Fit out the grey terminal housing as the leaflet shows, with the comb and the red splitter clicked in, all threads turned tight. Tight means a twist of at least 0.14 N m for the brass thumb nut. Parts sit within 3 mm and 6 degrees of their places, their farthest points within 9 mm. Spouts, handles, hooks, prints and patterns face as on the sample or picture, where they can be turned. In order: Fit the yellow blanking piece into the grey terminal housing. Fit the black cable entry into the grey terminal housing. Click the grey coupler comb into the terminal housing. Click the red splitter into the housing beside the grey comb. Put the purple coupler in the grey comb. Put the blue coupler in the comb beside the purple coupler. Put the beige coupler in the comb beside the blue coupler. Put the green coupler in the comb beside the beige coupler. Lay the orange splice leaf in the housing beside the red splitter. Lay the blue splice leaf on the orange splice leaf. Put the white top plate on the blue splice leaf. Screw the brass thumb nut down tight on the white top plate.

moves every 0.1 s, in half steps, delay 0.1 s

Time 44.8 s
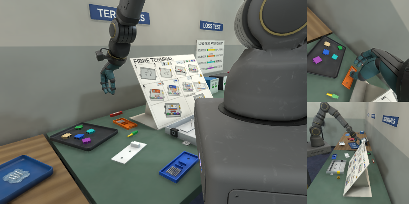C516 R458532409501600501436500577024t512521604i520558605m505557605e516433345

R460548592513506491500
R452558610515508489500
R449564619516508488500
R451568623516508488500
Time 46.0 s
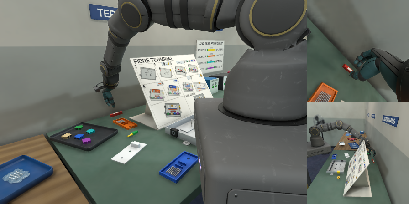C516 R447558454516597516443496582024t512521604i520558605m505557605e493475367

R520532542
R513518526
hold
hold
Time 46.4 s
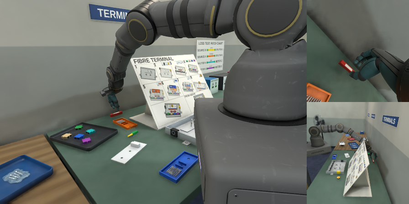C516 R450563461515597517443495582024t512521604i520558605m505557605e496483373

hold
R500500500
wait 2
R496512501501498499500
R491524503501496499500
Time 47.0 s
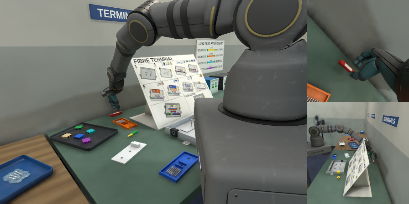C516 R450564461515597517443495582024t512521604i520558605m505557605e496483373

R491532503
R494532503t500502500i500498500m500498500
R496530501500498500500t500504500i500496500m500495500
R499526501i500496500
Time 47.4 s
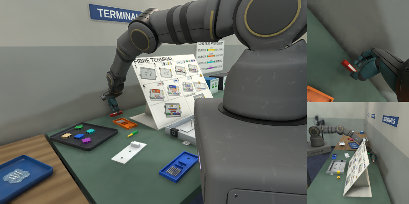C516 R449568462516597518441495581022t513522604i520557605m505557605e496488374

Rt500504500i500496500m500495500
R500510500t500503500i500496500m500495500
Rt500503500i500496500m500495500
Rt500503500i500495500m500495500
